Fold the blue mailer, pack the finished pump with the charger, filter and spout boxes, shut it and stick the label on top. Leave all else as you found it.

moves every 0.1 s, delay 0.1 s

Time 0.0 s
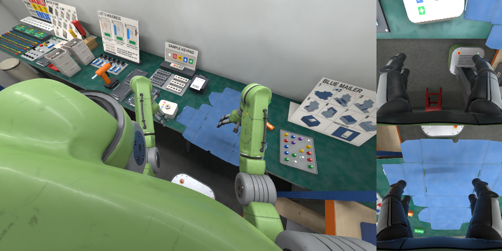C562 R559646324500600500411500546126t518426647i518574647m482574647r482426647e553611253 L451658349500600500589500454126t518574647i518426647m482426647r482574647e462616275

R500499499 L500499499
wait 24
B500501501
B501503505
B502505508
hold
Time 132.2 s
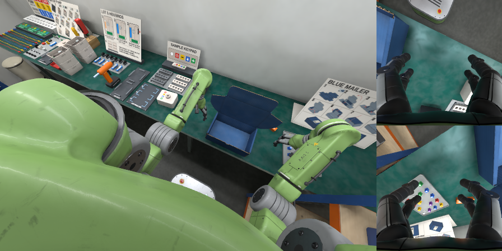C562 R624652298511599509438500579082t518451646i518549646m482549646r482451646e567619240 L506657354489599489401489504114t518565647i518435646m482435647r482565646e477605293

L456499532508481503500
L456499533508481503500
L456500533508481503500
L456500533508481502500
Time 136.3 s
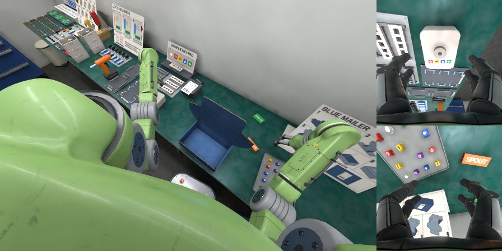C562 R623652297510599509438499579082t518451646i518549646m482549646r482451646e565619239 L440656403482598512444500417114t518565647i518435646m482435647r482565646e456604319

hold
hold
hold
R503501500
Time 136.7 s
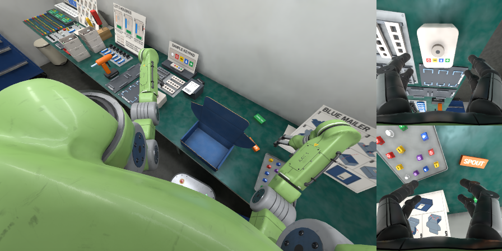C562 R624651297511599509438500579082t518451646i518549646m482549646r482451646e568619240 L442657403483598512444500417114t518565647i518435646m482435647r482565646e459604319

hold
hold
hold
hold
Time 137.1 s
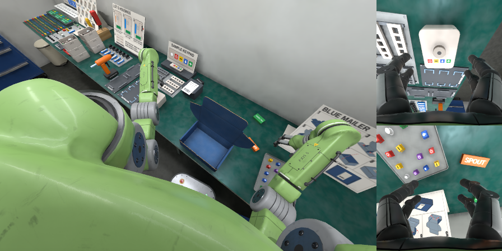C562 R624652297511599509438500579082t518451646i518549646m482549646r482451646e567619240 L441657403483598512444500417114t518565647i518435646m482435647r482565646e458604319

R499502513e504495509 Le500494501
R500505529
R499506540500501500500
R498507545
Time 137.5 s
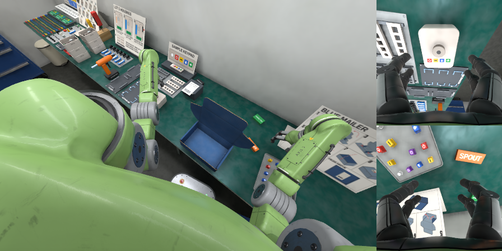C562 R624654306511599508439500579082t518451646i518549646m482549646r482451646e569619244 L442658403483598512444500417114t518565647i518435646m482435647r482565646e458604319

R498506547
R497506547
R497506547501501500500
R497506547
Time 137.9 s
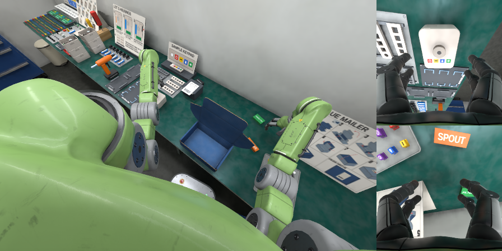C562 R623658326511599507439501579082t518451646i518549646m482549646r482451646e574617257 L441658403483598512444500417114t518565647i518435646m482435647r482565646e458604319

R498506547
R498507547502501499500
R498506547
R498506545
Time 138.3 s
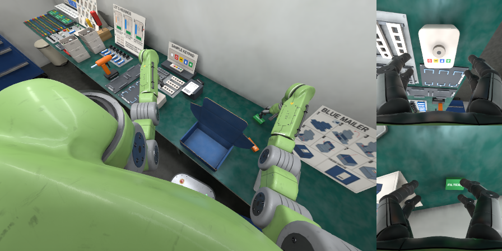C562 R622661347511599507441501580082t518451646i518549646m482549646r482451646e578611273 L441658403483598512444500417114t518565647i518435646m482435647r482565646e458604319

R498504537
R498502526
R499501512
hold
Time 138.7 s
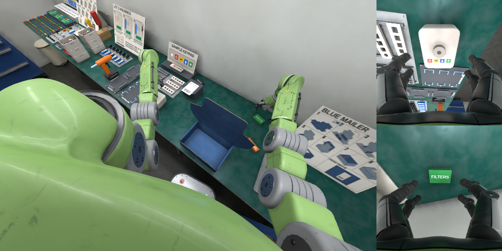C562 R621663362511599507441501581082t518451646i518549646m482549646r482451646e581600286 L441658403483598512444500417114t518565647i518435646m482435647r482565646e458604318

R500499498501501500500
hold
hold
hold
hold
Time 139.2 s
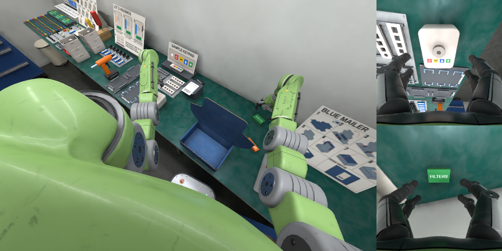C562 R621663362511599508441500581082t518451646i518549646m482549646r482451646e581599287 L441658403483598512444500417114t518565647i518435646m482435647r482565646e458604318

hold
R501499497
hold
hold
hold
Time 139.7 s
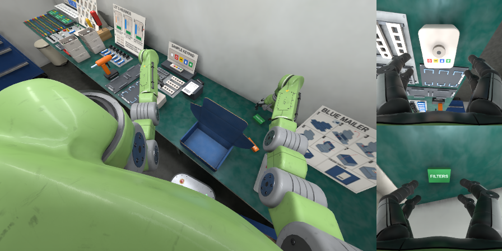C562 R621663362511599508441500581082t518451646i518549646m482549646r482451646e581600287 L441658403483598512444500417114t518565647i518435646m482435647r482565646e458604318

R500501498 L501501499
R500508498e501504502 L500508499e501509502
R500516498e501513502 L500516498e500518502
R500520499e501519502 L500520498e500522502
R500519499e501520502 L501519499e501521502
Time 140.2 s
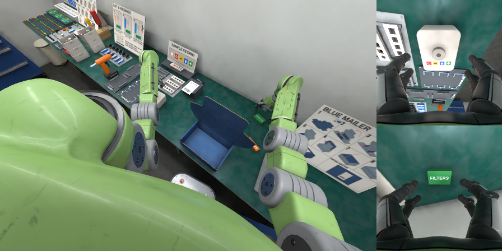C562 R621664362511599508441500581082t518451646i518549646m482549646r482451646e581600287 L441659403483598511444500417114t518565647i518435646m482435647r482565646e458605319

R500515499e501515501 L501514499e500516502
R500507498 L500506499
hold
hold
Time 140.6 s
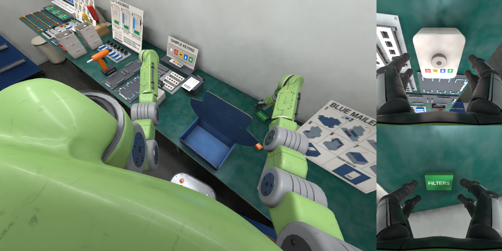C562 R621663362511599508441500581082t518451646i518549646m482549646r482451646e581599286 L441658403483598512444500417114t518565647i518435646m482435647r482565646e458605318

hold
hold
R501512500500501500500 L499510501500499500500
R502523500500503500500 L497520503500498500500
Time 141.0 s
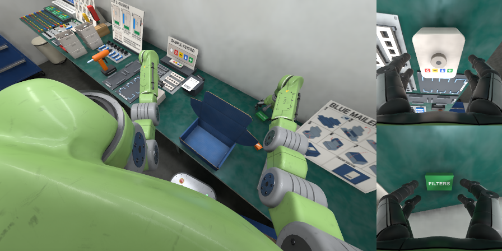C562 R621664362511599508441500581082t518451646i518549646m482549646r482451646e581600287 L441659403483598512444500417114t518565647i518435646m482435647r482565646e458605319

R501525499 L498523502
R500520499 L500520500
R500511498 L500511498
hold
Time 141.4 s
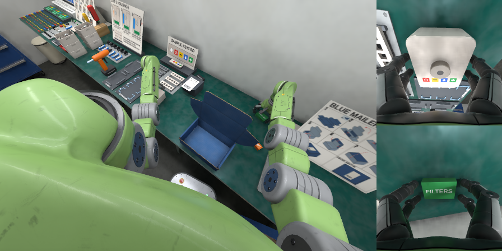C562 R622674362512599507444501583082t518451646i518549646m482549646r482451646e582599288 L441668404483598511446500416114t518565647i518435646m482435647r482565646e458608320

hold
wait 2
R500500498
L501499499
L502499499
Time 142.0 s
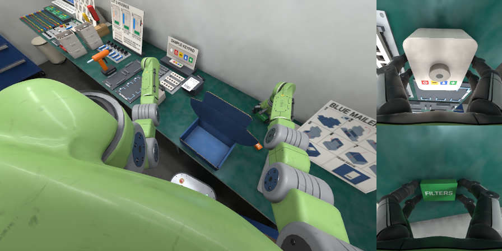C562 R622674363511599508444500583082t518451646i518549646m482549646r482451646e582599288 L440669404483598511445500416114t518565647i518435646m482435647r482565646e458608320

hold
hold
hold
Rt501505499i500494499m500494498r500506499 Lt500493500i500506500m500505500r500494500
Rt501510493i500488492m500488491r500512492 Lt500487500i500512500m500511500r500488500
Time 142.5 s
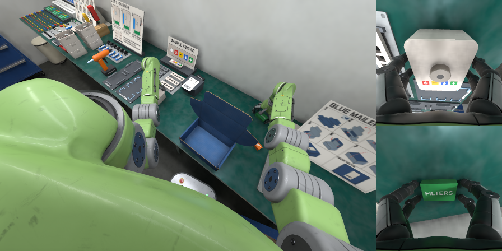C562 R622674363511599508443500582082t518452646i518549646m482548646r482451646e582599288 L441669404483598511445500416114t518565647i518435646m482435647r482565646e458608320

Rt500511491i500487490m500488489r500513489 Li500512500m500512500r500488500
Rt500506493i500494493m500495493r500506493 Lt500497500i500501500m500502500r500499500
Rt500507501i500492502m500491502r500509502 Lt500492502i500518502m500516502r500482502
Rt500518500i500475500m500475500r500525500 Lt500478501i500538499m500536499r500462499
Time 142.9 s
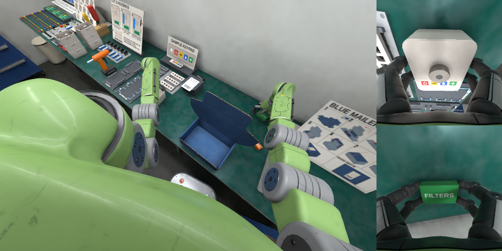C562 R622675362512599508444500583066t518459638i518541638m482541637r482459638e582599288 L441669404483598511445500416100t518558646i518442646m482442647r482558646e458608319

Rt500528495i500460492m500460492r500539492 Lt500467498i500552492m500550493r500448492
Rt500531490i500456485m500456485r500543486 Lt500467498i500550492
Rt500531490i500457485r500543485 Lm500548493
Lr500449492
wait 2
